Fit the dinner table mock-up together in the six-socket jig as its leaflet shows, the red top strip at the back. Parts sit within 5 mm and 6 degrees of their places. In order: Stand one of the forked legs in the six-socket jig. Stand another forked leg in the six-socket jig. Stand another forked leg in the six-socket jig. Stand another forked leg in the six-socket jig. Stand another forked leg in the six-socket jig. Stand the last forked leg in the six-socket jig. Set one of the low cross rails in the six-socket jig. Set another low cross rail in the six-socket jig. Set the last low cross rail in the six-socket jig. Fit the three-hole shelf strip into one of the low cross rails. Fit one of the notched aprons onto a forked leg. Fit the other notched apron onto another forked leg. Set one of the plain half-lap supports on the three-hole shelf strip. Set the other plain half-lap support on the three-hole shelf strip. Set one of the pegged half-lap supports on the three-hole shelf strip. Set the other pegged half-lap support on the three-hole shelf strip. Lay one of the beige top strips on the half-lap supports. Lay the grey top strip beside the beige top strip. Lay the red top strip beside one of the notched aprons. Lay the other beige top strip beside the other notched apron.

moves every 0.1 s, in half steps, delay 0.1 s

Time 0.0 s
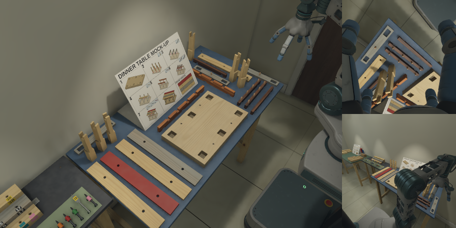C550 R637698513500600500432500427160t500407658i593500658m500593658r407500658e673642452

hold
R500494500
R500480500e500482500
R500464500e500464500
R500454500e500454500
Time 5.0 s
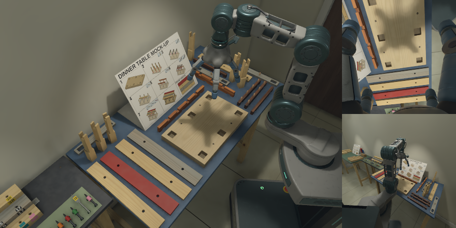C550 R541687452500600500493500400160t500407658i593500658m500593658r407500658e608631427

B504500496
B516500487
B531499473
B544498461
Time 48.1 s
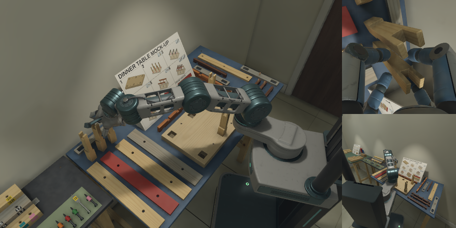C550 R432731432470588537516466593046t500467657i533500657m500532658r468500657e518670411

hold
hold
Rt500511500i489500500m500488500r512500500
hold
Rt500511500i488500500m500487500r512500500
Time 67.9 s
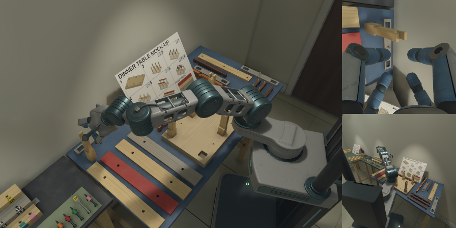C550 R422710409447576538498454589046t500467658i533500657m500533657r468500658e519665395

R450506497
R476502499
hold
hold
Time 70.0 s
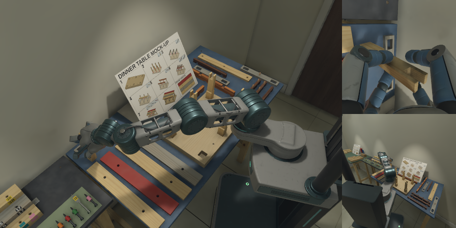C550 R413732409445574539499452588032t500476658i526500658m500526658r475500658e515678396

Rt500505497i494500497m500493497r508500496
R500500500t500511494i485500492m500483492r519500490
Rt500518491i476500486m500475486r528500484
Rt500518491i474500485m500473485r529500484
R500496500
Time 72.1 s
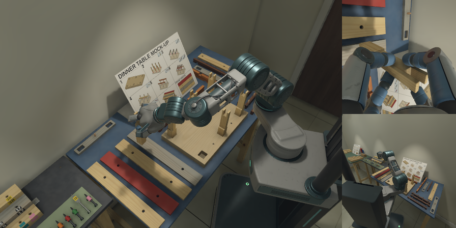C550 R473717421445573541502452588025t500479657i521500657m500522657r478500658e567649420

R609494492e573456514
R609494488e563450518
R607496484500504496500e553452519
R605498482e543460519
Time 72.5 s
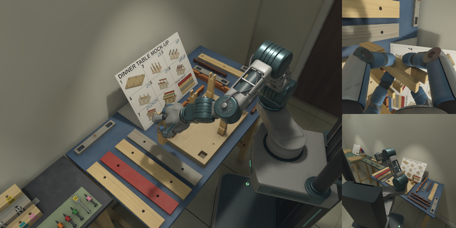C550 R493716419446573541502452588025t500479657i521500657m500522657r478500658e579642423

R606500476500504498500e537466518
R606500472e527474518
R604500468500504498500e515480517
R596506468e499484510
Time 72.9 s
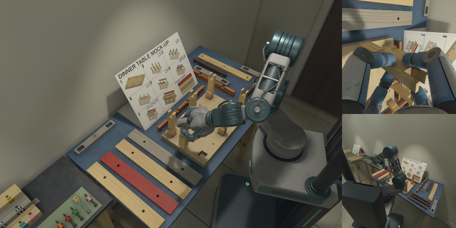C550 R515715414446574541503453588025t500479657i521500657m500522657r478500658e588634427

R588514467e480486503
R568524474t500516492i475499486m499474485r528499484e468492492
R541534482e471498484
R521532491e483500481
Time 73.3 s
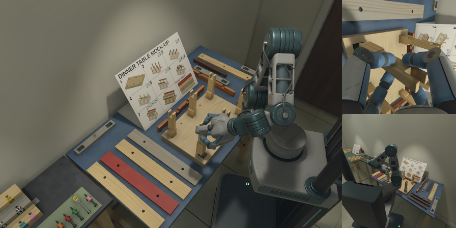C550 R532720408447574542504453588025t500478657i521500657m500522657r478500657e584631428

R510518497500504498500i475499486m499474485r528499484
R504504500500502498500i475499486m499474485r528499484
R500500500i475499486m499474485r528499484
Ri475499486m499474485r528499484
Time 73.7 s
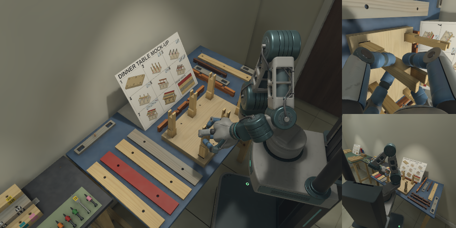C550 R533722408448574543504453588024t500478657i521500657m500522657r478500657e583631426

Ri475499485m499474485r528499484
Ri475499485m499474485r528499484
Ri475499485m498474485r528499484
R500504498502500500500i476498486m498474485r528498484
R498506498i476498486m498474485r528498484
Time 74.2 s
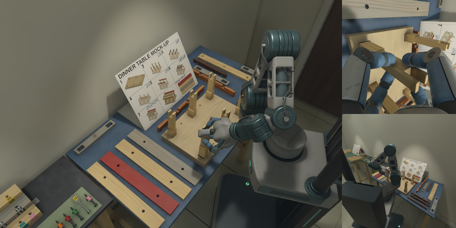C550 R533722408448574543504452588024t500479657i521500657m500522657r478500657e583631426

R498508500502502502500i476498486m498474485r528498484
R500510502502500502500i475498486m498474485r528498484
R500510500502500500500i475498486m498474485r528498484
R500510498i475498486m498474485r528498484
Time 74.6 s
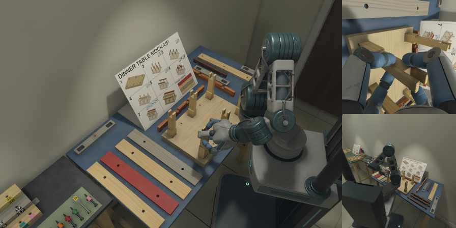C550 R533724408448573544505451587024t500479657i521500657m500522657r478500657e583632424

R500510500i476498486m498474485r528498484
R500510502i475498486m498474485r528498484
R500510500i475498486m498474485r528498484
R500512500t500516493i475498486m498474485r528498484
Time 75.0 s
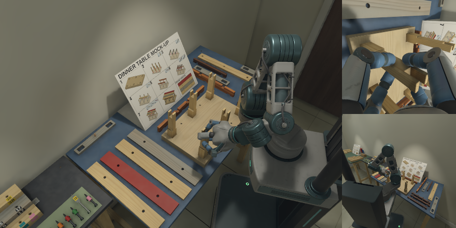C550 R533727408448573545505451587024t500479657i521500657m500522657r478500657e583632422

R500512500i475498486m498474485r528498484
R500510500i475498486m498474485r528498484
R500510500i475498486m498474485r528498484
R500510500i475498486m498474485r528498484
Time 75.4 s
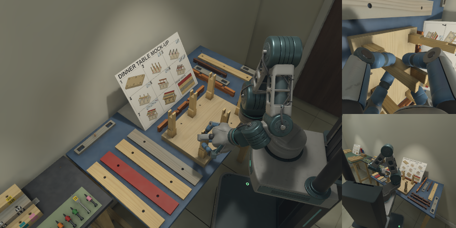C550 R533729408448573545505451587024t500479657i521500657m500522657r478500657e583633420

R500510500i475498486m498474485r528498484
R500508500i475498486m498474485r528498484
Ri475498486m498474485r528498484
R500500500i475498486m498474485r528498484
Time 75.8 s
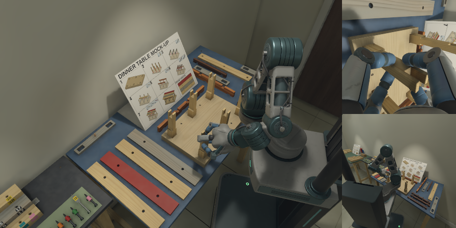C550 R533730408448573545506451587024t500479657i521500657m500522657r478500657e583633419

Ri475498486m498474485r528498484
Ri475498486m498474485r528498484
R500500500i475498486m498474485r528498484
Ri476498486m498474485r528498484
Ri476498486m498474485r528498484
Rt500508497i487499494m499486494r515499493
Rt500501500i499500500m500501500r499500500
Rt500498500i502500500m500502500r498500500
Rt500496500i504500500m500504500r496500500
Rt500490499i509500499m500508499r491500499
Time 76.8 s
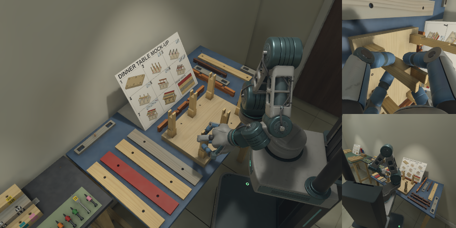C550 R533730408448573544505451587030t500476657i524500657m500526658r475500658e583633420

Rt500490500i510500500m500509499r490500499
Rm500506500r493500499
Rt500498500i503500500m500502500r498500500
R500484500
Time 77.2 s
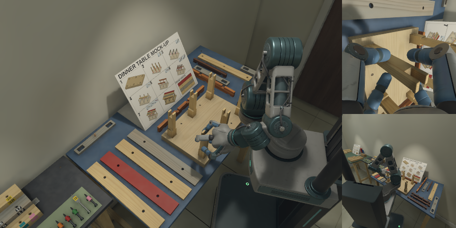C550 R533730408448573544505451587047t500467657i533500657m500533657r467500657e583633419

R500454500t500501500i499500500
R500424500
R500404500
R500408504500502500500
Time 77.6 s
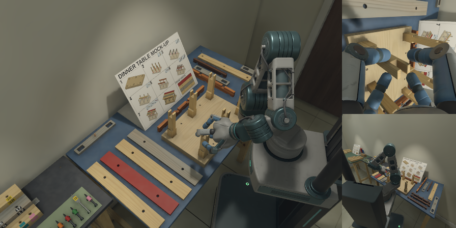C550 R533719408448573544505451587046t500468657i532500657m500533657r467500657e583632425

R501428514498506502500
R504454540496512502500
R506476570492522500500
R504492596486530499500e542502575
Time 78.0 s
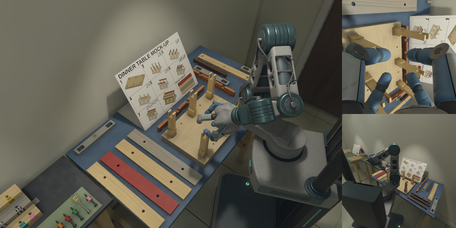C550 R534706413451575544510454588046t500468657i532500657m500533657r467500657e582631434

R500500608484534499500e570502578
R495500612482534499500e576504571
R489500612482534499500
R485502611482534501500
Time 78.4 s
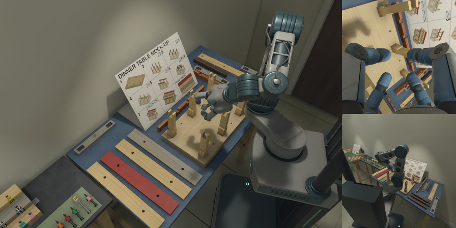C550 R534706436463581545531465588046t500468657i532500657m500533657r467500657e593631449

R487502613480534501500
R487502611480534501500
R485502611482534499500
R485504611482532499500
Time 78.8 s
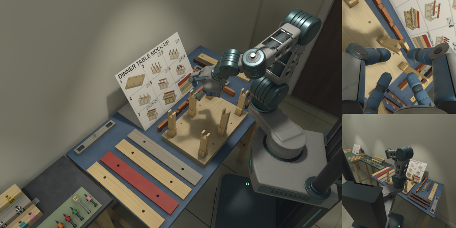C550 R531707459475588541552477582046t500468657i532500657m500533657r467500657e607632453

R487506611482532501500
R491512614482532501500
R495520614482532501500
R501528612482534501500
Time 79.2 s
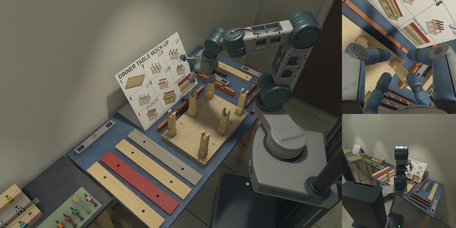C550 R529710486486594533572487568046t500468657i532500657m500533657r467500657e604631447

R507528613482534501500
R515528611482534501500
R524530610482532501500
R532536602482532501500
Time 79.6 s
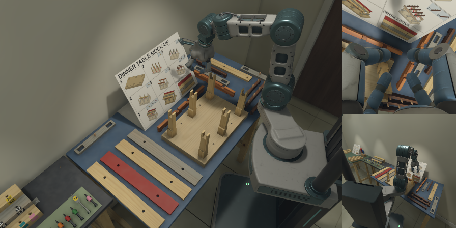C550 R532715506493597523586494551046t500468657i532500657m500533657r467500657e596632453

R538546594484530499500
R541558583486528499500
R544572573486526499500
R546580565488524501500
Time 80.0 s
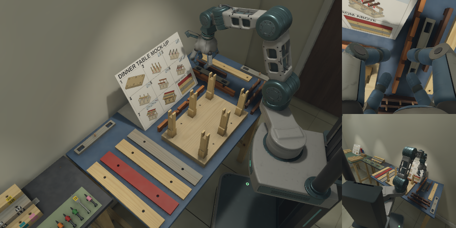C550 R540725525498599512595498532046t500468657i532500657m500533657r467500657e589636466

R550584561488524501500e500538570
R551582557488522499500e504542568
R551578551490522499500
R538572536492516500500
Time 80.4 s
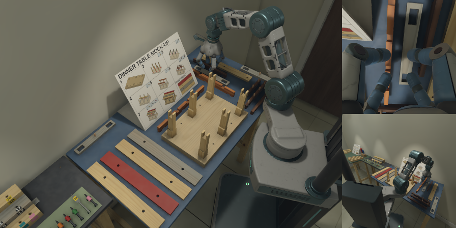C550 R552745538500600502599500514046t500468657i532500657m500533657r467500657e588646484

R521562517496508500500
R508542504
R500520500
R500504500
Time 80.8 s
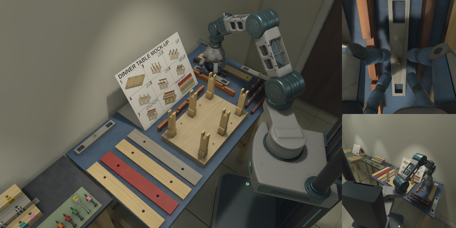C550 R555754541500600500599500510046t500468657i532500657m500533657r467500657e587651489

hold
hold
R498510500
R498522502502502502500
R498526502
